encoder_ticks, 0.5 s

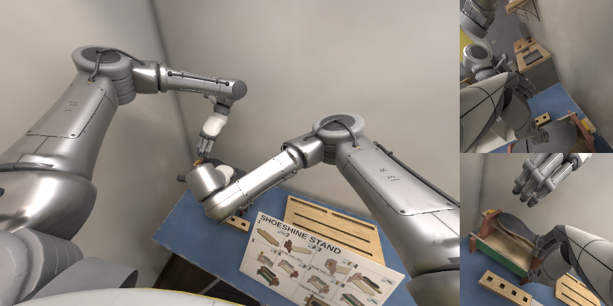R joints 86 12 -97 123 48 -105 142, 454 117 281, 3 -1 -100, 98 -20 3, 32, tips 15 27 134, 25 75 135, 7 75 135, -11 75 131. L joints 93 45 -91 92 124 -105 -125, 577 204 369, 3 16 -99, 98 -19 0, 83, tips 11 -1 134, 25 -101 135, 6 -101 135, -11 -101 132. Torso joints 922. Base. Camera 137 18 802, 69 14 -71, 20 -98 0
3024,2188,949,3444,2597,857,3664,32,15,27,134,25,75,135,7,75,135,-11,75,131,3108,2563,1016,3095,3463,856,629,83,11,-1,134,25,-101,135,6,-101,135,-11,-101,132,922,0,0,2048

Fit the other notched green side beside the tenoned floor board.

done
